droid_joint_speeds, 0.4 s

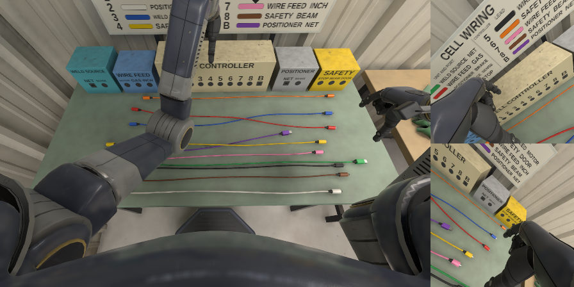R joints 75 39 -28 119 46 -111 -15, 372 -423 216, 3 -7 -100, 100 0 3, 64, tips 15 -7 124, 15 100 125, 6 44 75, -10 40 66, -22 39 60. L joints -24 63 -4 80 -13 -108 17, 577 8 291, 1 2 -100, -100 2 -1, 64, tips 15 7 124, 15 -100 125, 6 -43 75, -10 -40 66, -22 -39 60. Torso joints 620. Base. Head 0 63. Camera 96 -2 621, 45 0 -89, 0 -100 0

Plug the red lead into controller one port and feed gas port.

[-0.02, -0.28, -0.31, 0.19, -0.64, 0.61, -0.32, 0.65, 0.000, 0.037, 0.001, 0.000, -0.040, 0.001, 0.000, 0.000, 0.000, 0.000, 0.000, 0.000, 0.000, 0.000, 0.000, 0.11, -0.22, -0.05, 0.22, 0.02, 0.12, -0.20, 0.65, 0.001, -0.037, 0.001, 0.000, 0.040, 0.001, 0.000, 0.000, 0.000, 0.000, 0.000, 0.000, 0.000, 0.000, 0.000, -0.002, 0.000, 0.000, 0.000, 0.00, 0.00]
